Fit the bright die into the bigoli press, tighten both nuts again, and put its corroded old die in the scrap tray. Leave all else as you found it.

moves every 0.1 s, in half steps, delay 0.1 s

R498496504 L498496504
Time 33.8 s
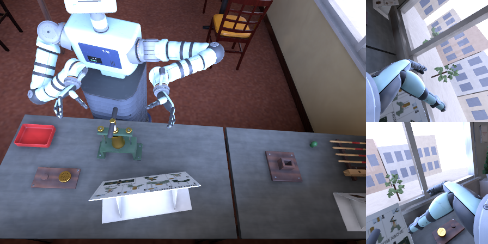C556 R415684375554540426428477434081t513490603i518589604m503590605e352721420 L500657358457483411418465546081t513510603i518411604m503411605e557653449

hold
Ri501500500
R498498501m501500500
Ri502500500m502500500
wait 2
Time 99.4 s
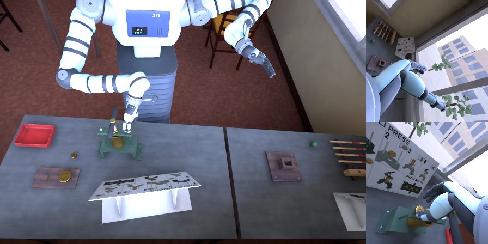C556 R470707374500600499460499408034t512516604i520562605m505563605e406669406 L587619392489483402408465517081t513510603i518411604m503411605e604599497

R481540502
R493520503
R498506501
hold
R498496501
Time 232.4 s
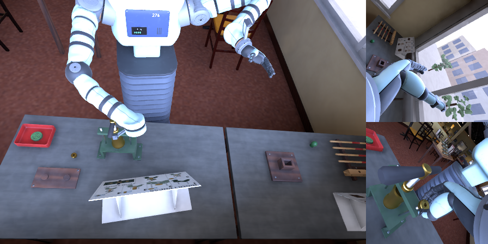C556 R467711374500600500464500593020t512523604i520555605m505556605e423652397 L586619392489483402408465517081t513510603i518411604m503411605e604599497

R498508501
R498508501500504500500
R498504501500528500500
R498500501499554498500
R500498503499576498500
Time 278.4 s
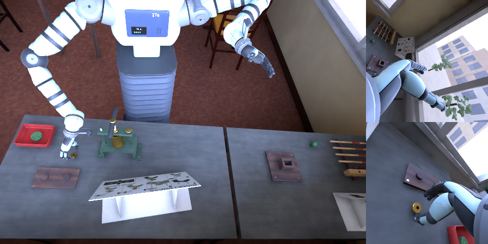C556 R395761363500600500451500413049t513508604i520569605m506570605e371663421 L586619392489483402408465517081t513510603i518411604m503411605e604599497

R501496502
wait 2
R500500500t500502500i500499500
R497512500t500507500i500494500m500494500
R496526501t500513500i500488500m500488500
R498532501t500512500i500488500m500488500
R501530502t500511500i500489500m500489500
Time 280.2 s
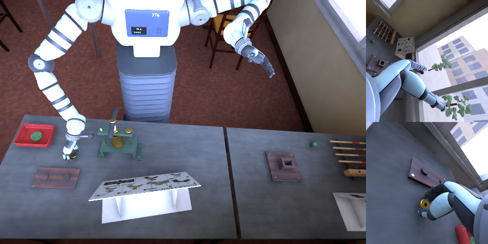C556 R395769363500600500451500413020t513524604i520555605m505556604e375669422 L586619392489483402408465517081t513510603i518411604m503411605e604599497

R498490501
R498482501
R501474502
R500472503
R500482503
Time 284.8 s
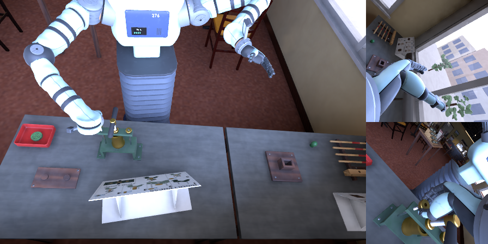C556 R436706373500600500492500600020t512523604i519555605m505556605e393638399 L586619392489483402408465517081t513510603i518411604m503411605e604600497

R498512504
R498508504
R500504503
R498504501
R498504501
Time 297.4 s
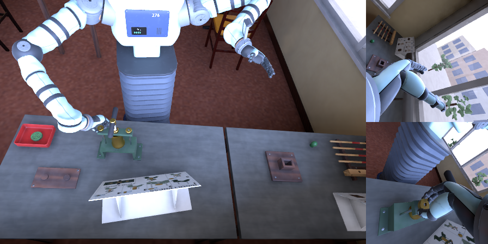C556 R436714374499600500577501563020t513523604i520555605m504555605e379642407 L586619392489483402408465517081t513510603i518411604m503411605e604599497

R497498502499606498500
R497498502499606498500
R497500502497604500500
R498500501497584500500e494438505
R500498503498564497500t501515495i499490497 Le500502500
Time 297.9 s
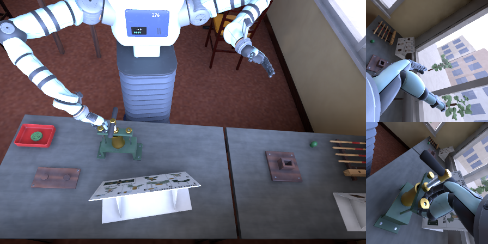C556 R436714374498600501598502478020t514523604i520556605m504555605e365633417 L586618392489483402408465517081t513510603i518411604m503411605e604599497

R501498504500554497500e490496510
R502498506502554499500e474542526
R499498506500570500500e474566531 Le500500500
R498498504497590500500t503517495i498493498
R498498501496602501500
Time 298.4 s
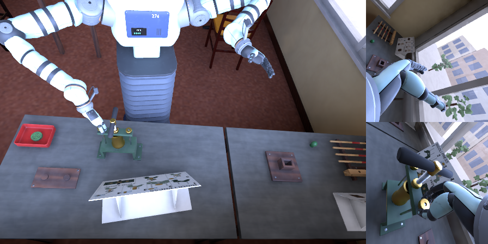C556 R436714374500600502561502421020t512523604i521555605m504555604e362635421 L586618391489483402408465517081t513510603i518411604m503411605e604600497

R500498500497606500500
R500498500498606501500
R500498500498606501500e562554458
R500498500498594501500
R500498500500576503500
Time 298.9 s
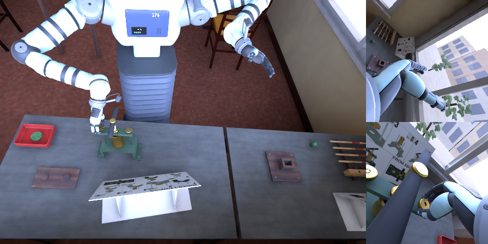C556 R436714374502600500468501405020t513523604i520555605m504554604e370651416 L586619392489483402408465517081t513510603i518411604m503411605e604599497

R500496500500546503500
R498496501500516503500
hold
hold
Rt502514496i499493498m501495498
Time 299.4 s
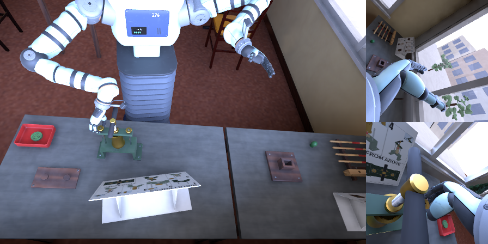C556 R436714374500600499443500418021t512522604i520555605m505555605e378655411 L586619392489483402408465517081t513510603i518411604m503411605e604599497

Rt501506499i500497500m500498500
Rt500499500i500501500m500501500
Rt500499500i500501500
Rt500499500i500502500m500502500
Rt500499500i500503500m500502500
Rt500498500m500503500
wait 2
Rt501499500i500501500m500502500
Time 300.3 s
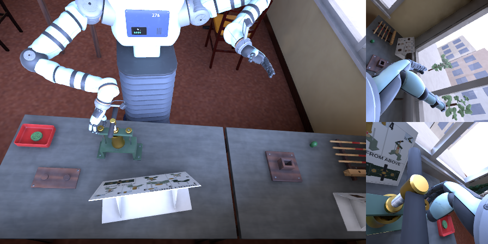C556 R436714374500600500443500418029t512518604i520559605m504559605e378655411 L586619392489483402408465517081t513510603i518411604m503411605e604599497

hold
Ri500502500m501502500
hold
R498498501500478500500
R498498501500448500500
R498498501500422500500e448470531
R498498504500404500500
R498496504500396497500
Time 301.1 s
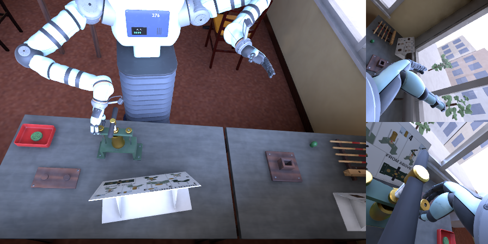C556 R436714374499600500475500403031t512518604i520561605m505561605e371652415 L586619392489483402408465517081t513510603i518411604m503411605e604599497

R498496501500394497500
R498498501502394499500
R500498503502396499500e493432498
R500496500500412497500 Le502504499
R499492498500432497500e520438474
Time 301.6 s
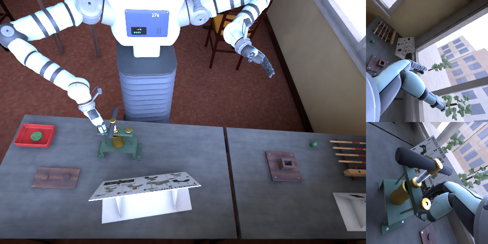C556 R436715375498600501560502420031t513518604i520561605m505561605e362637421 L586619392489483402408465517081t513510603i518411604m503411605e604599497

R499494498500442497500e523458474
R498494497502444499500e510502490
R500498500501428502500
R500496503502406499500
R500496503502396496500
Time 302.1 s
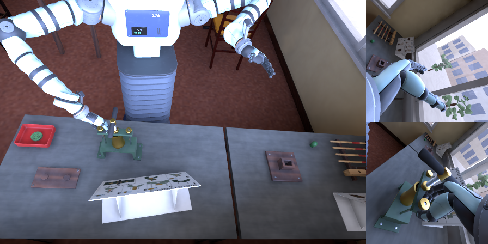C556 R435714374498600500598502480031t512518604i520561605m505561605e365633417 L586619392489483402408465517081t513510603i518411604m503411605e604600497

R501496502500392497500
R501498502500394500500
R501498502501394502500
R501496502500394503500
R501496502500394503500e577500459
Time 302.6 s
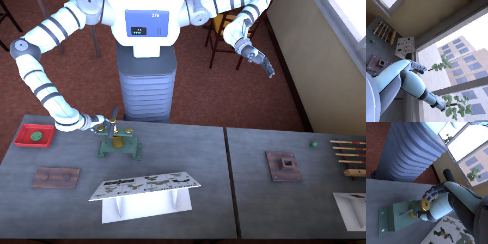C556 R436714374501600500569499572031t512518604i520561605m505561605e379644407 L586619391489483402408465517081t513510603i518411604m503411605e604600497

R500496503500394503500
R498496501498394504500
R498498501498394504500
R498498501498394504500e545492482
R497498500497394502500 Le497494500
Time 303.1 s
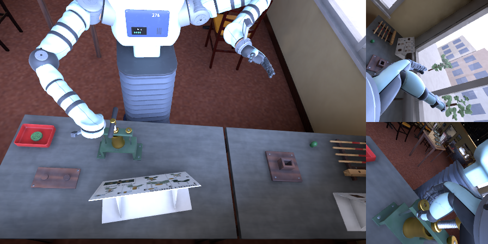C556 R436714374501600501486499599031t512518604i520561605m505561605e396644399 L586619392489483402408465517081t513510603i518411604m503411605e604600497

R497496500497394502500
R497496500497394502500
R498498501498394501500
R498498501498394501500
R498498501498398501500
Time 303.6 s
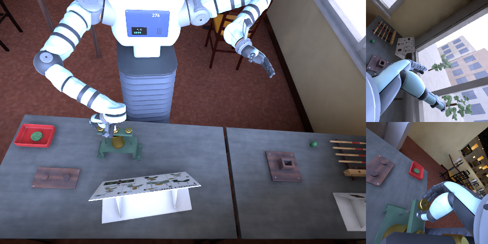C556 R436714374500600501405500531031t512518604i520561605m505561605e398645398 L586619392489483402408465517081t513510603i518411604m503411605e604599497

R498498501498410501500
R498498501498428501500
R497498502499458498500
R498498501499486498500
hold
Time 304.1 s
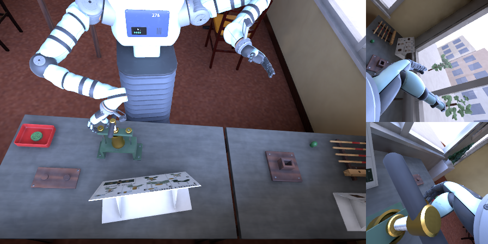C556 R436714374500600500409500459031t512518604i520561605m505561605e388655405 L586619392489483402408465517081t513510603i518411604m503411605e604599497

R498498501
Rt500502500i500499500m500499500
Rt500505500i500496500m500496500
hold
Rt500504500i500496500m500496500
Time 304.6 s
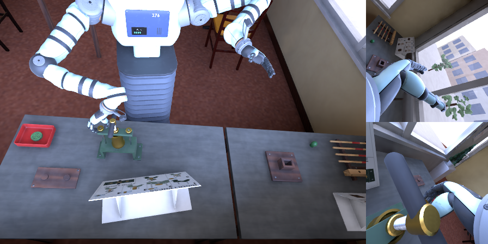C556 R436714374500600500409500458028t513519604i520560605m505560605e388655405 L586619392489483402408465517081t513510603i518411604m503411605e604599497

Rt500499500i500496500m500496500
Ri500496500m500496500
Rt500504499i500499500m500499500
Rt501512497i499498499m500497498
Rt502519495i499495498m500495497
Rt502519495i499494498m500494497
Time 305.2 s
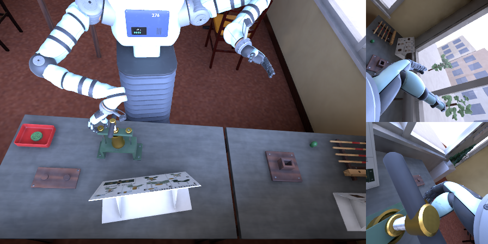C556 R436714374500600500409500458022t513522604i520556605m505556605e388655405 L586619392489483402408465517081t513510603i518411604m503411605e604599497

Ri499493498m500493498
Rt501516495
R498496501500502500500i499492498
R498498501500526500500
R497498500500554500500
R498498501500580500500
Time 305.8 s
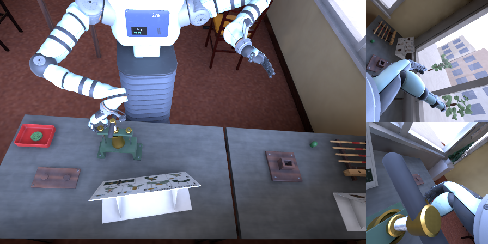C556 R436714374500600500406500465020t512523604i520556605m506555605e390653404 L586619392489483402408465517081t513510603i518411604m503411605e604599497

R498498501500598500500
R498498501500606500500
R497496502500606500500t504516495i499493498
R497498502500606500500
R497498502499606498500
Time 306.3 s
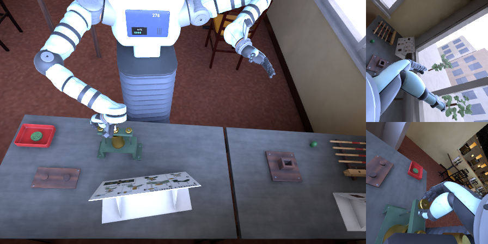C556 R436714374499600500414499552020t511523604i520555605m506555605e400643397 L586619392489483402408465517081t513510603i518411604m503411605e604599497

R497496502499604498500
R497498502500606497500
R497498502500606497500
R497498502500606500500
R497498502500606500500
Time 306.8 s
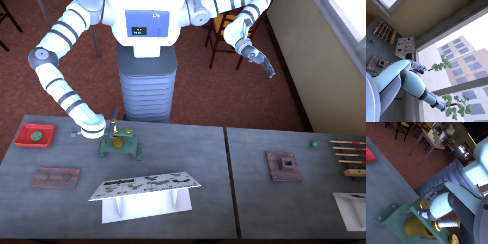C556 R436714374500600500488500599020t512523604i520556605m506555605e394642399 L586619391489483402408465517081t513510603i518411604m503411605e604599497

R497498502499606498500
R497498502499604498500
R497498502499604498500t504516496m499493497
R497498502499606498500e432478547
R497498502499606498500
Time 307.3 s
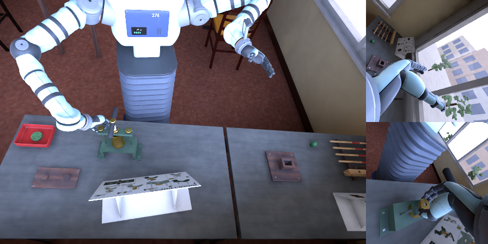C556 R436714374499600500583501556020t512523604i520556605m505555605e375641409 L586619392489483402408465517081t513510603i518411604m503411605e604599497

R497498502499606498500
R497500502497604500500
R500498503499584498500e495438504
R501498504499562496500i498490498 Le499498498
R501498504499552498500e493492508
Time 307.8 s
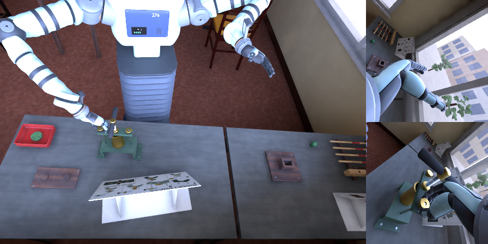C556 R436714374499600501594501465020t514524604i521557605m505555604e366629416 L586618392489483402408465517081t513510603i518411604m503411605e604598497

R502498506500550500500e476538524
R501500504500566500500e472570532
R500500503498588501500
R500498503497604500500
R501498502497608500500
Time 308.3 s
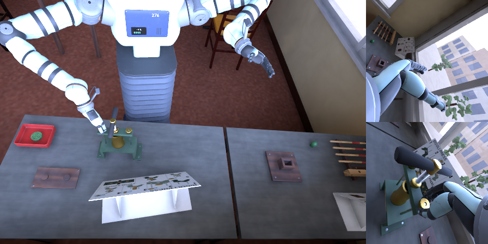C556 R436714374499600502564502423019t513524604i520556605m505555604e362638421 L586619391489483402408465517081t513510603i518411604m503411605e604599497

R500498500496606501500
R500498500497606502500e559552458
R500498500498596501500
R500498500500578503500
R500498500500548503500
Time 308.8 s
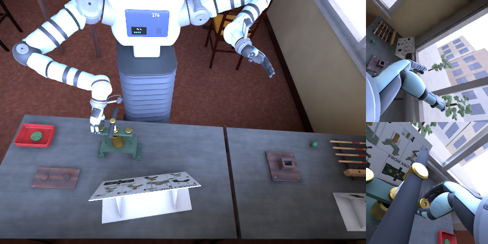C556 R436714374501600500469501405020t513523605i520556605m505554604e373652414 L586619392489483402408465517081t513510603i518411604m503411605e604599497

R500498500500518503500
R498496501500504503500
hold
Rm500495498
Rt503515496i499493498m500496499
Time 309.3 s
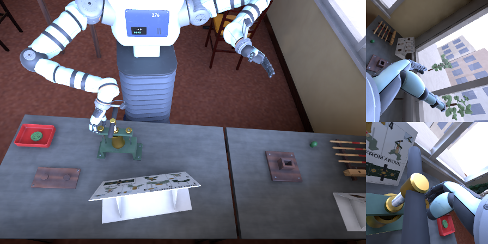C556 R436714374500600499442500418020t512523605i520555605m505554604e378655411 L586619392489483402408465517081t513510603i518411604m503411605e604599497

Rt501507498i499497499m500498499
Rt500499500i500501500m500500499
Rm500501500
Rt500499500i500502500m500502500
R498498501t501498500i500502500m500502500
Rt501497500i500504500m500504500
Rt501496500m500503500
Rt500498500
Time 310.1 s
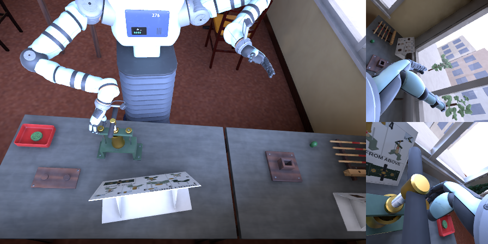C556 R436714374500600500443500418027t512519605i520559605m504557604e378655411 L586619392489483402408465517081t513510603i518411604m503411605e604599497

Rt500499500
Rm501501501
hold
Rm501501501
R500498503500480500500m500501500
R498498501500452500500
R497498502502424499500
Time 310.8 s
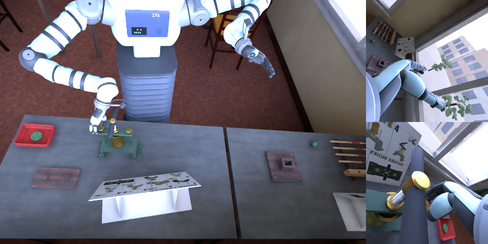C556 R436714374500600500448500415031t512517605i520561605m505561605e377654411 L586619392489483402408465517081t513510603i518411604m503411605e604599497

R497496502502406499500e439456539
R498496501499396498500
R498496501500394497500
R500498503502392499500
R500498503502392499500e492432499
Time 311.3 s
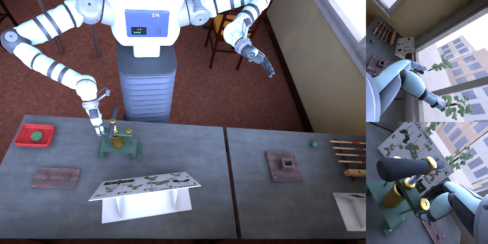C556 R436715375499600501541501409032t512517605i520561605m505561605e363644421 L586618392489483402408465517081t513510603i518411604m503411605e604599497

R500494500502408496500e511422478
R499492498501432494500 Le500502500
R498494497499444498500e518468481
R498494497500444500500e505512496
R498498501502426499500 Le502500499
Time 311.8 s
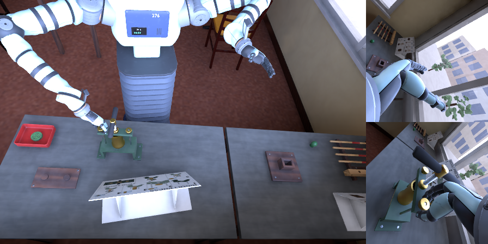C556 R435714374499600500589501455032t512517605i520561605m505561605e365629417 L586619391489483402408465517081t513510603i518411604m503411605e604599497

R500496503500406497500
R502498503500396497500
R503494500502392499500e553534458
R503496500501394502500
R501496502501394502500
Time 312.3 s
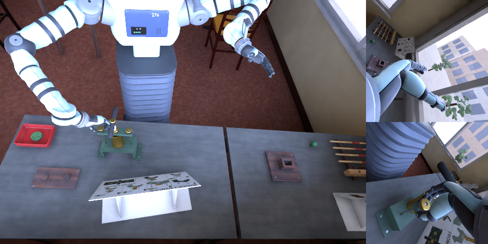C556 R435714374501600500588499548032t512517605i520561605m505561605e372641412 L586619391489483402408465517081t513510603i518411604m503411605e604599497

R500496503500394503500e577508452
R500496503498394501500
R500496503500394503500
R498496501498394504500
R500498500497394502500e557494478
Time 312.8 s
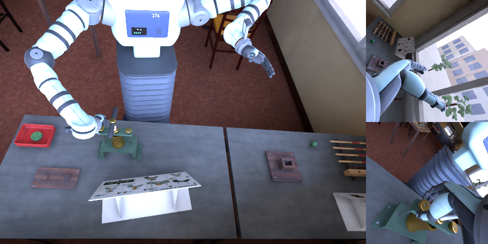C556 R436714374501600501506499600032t512517605i520561605m505561605e390644401 L586619392489483402408465517081t513510603i518411604m503411605e604600497

R500498500497394502500
R497496500498394504500e532490489
R496496501498394504500
R498496501497394502500
R498498501498394501500
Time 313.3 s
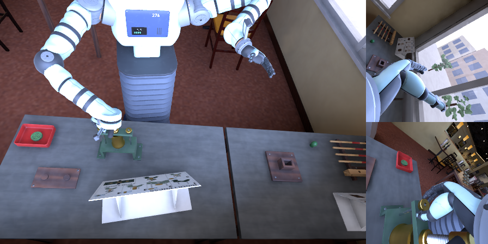C556 R436714374500600501419500558032t512517605i520561605m505561605e400643397 L586619392489483402408465517081t513510603i518411604m503411605e604600497

R497498500498396501500
R498498501497398500500
R498496501497410500500
R497496502498426501500
R497498502500458500500
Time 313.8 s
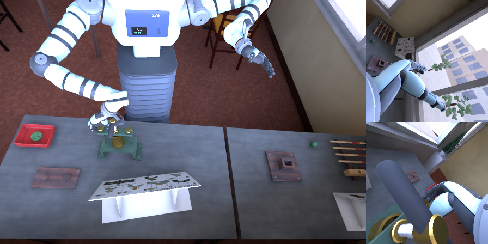C556 R436714374500600500403500476032t512517605i520561605m505561605e392650402 L586619392489483402408465517081t513510603i518411604m503411605e604600497

R498500501500486500500
hold
hold
Rt500503500i500498500m500498500
Rt500506500i500495500m500495500
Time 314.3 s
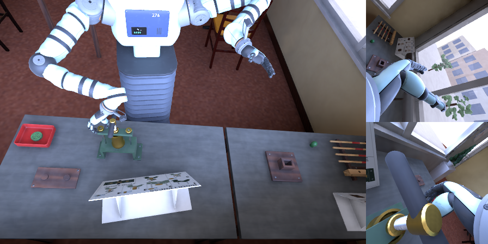C556 R436714374500600500410500457032t512517605i520561605m505561605e388654404 L586619392489483402408465517081t513510603i518411604m503411605e604600497

Ri500495500
Rt500505500i500495500m500495500
R498496501t500502500i500499500m501500500
Rt501508498i499497499m500498499
Rt501515496i499494498m500495498
Rt502518494i499492498m499492497
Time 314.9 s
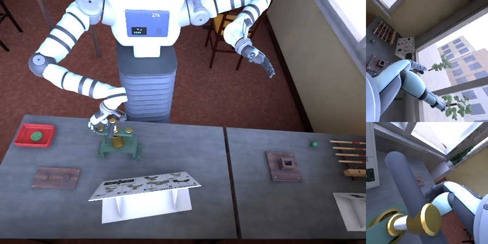C556 R436714374500600500409500458021t513522605i520555605m505556605e388654404 L586619392489483402408465517081t513510603i518411604m503411605e604600497

Ri499493498
Rt502518495i499492498m500491497
R497496502500504500500m500491497
R497496502500526500500
R497498502499554498500t502518494
R498498501499580498500
R498498501500596500500
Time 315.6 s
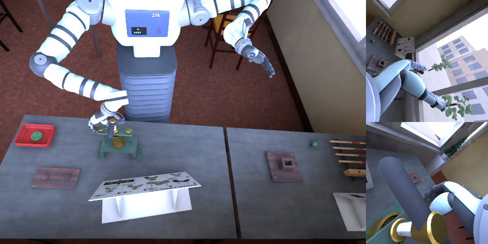C556 R436714374500600500403500477020t513523605i520554605m505555605e392650402 L586619392489483402408465517081t513510603i518411604m503411605e604600497

R498496501500604500500e535474483
R498496501500606500500
R497498502502604499500
R497498502502604499500
R498498504500604500500
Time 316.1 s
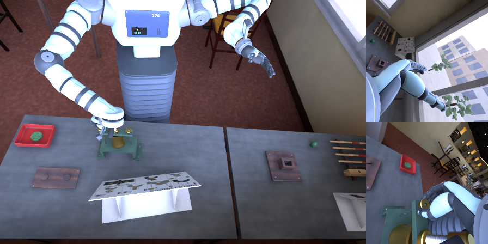C556 R436714374500600500427500568020t513523604i520555605m505556605e400643397 L586619391489483402408465517081t513510603i518411604m503411605e604600497

R500498503499604498500
R498498501499604498500
R497498502499604498500
R498498501500604500500
R500498503500604500500t500517495e432494534
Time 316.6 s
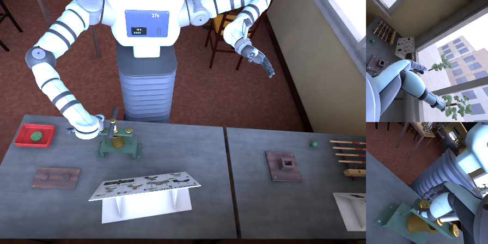C556 R436714374500600500518500598020t513523604i520555605m505556605e391643400 L586619392489483402408465517081t513510603i518411604m503411605e604600497

R500498503499604498500
R498498501499604498500
R498498501499604498500e434478545
R498498501497604500500
R498498501497604500500
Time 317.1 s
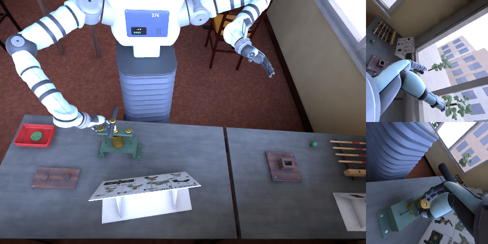C556 R436714374500600501593500537020t513523604i520555605m505556605e372639411 L586618392489483402408465517081t513510603i518411604m503411605e604600497

R497500500497602500500
R497498500497584500500
R498498501499560498500
R500498503502548499500
R500498503502550499500e477534523
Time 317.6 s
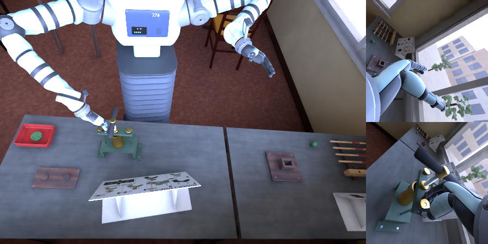C556 R436714374500600500590500455020t513523604i520555605m505556605e366627416 L586619392489483402408465517081t513510603i518411604m503411605e604600497

R500500503500566500500e469574535
R497500502498590501500 Le497492500
R497498500497604502500
R497498500496608501500
R497498500497606500500
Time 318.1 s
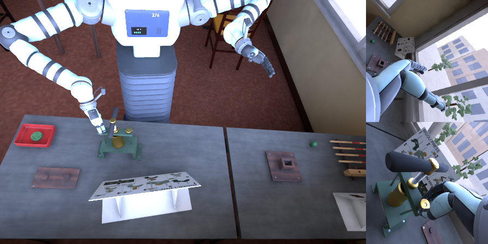C556 R436714374500600501538501408020t513523604i520555605m505556605e363642421 L586618392489483402408465517081t513510603i518411604m503411605e604599497

R497498500498606501500
R498498501500596503500
R498498501500578503500
R498498501500548503500
R497496502500520503500
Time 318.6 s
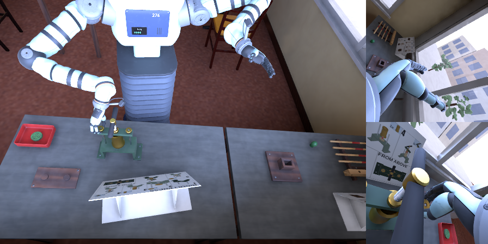C556 R436715374501600500450500413020t512523605i520554605m505556605e376656413 L586619392489483402408465517081t513510603i518411604m503411605e604599497

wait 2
Rt501512497i499495499m500494498
Rt500503500i500499500m500499500
Rt500499500i500501500m500501500
Rt500499500i500501500m500502500
Rt500499500i500502500m500502500
Rt500498500i500503500m500503500
Rt500496500i500505500m500504500
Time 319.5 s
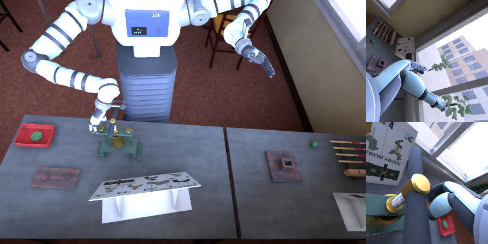C556 R436714374500600500442500418024t512520605i520556606m506558605e378657412 L586619392489483402408465517081t513510603i518411604m503411605e604599497

Rm500503500
Rt500498500
hold
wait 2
R498498501500492500500
R498498501500466500500
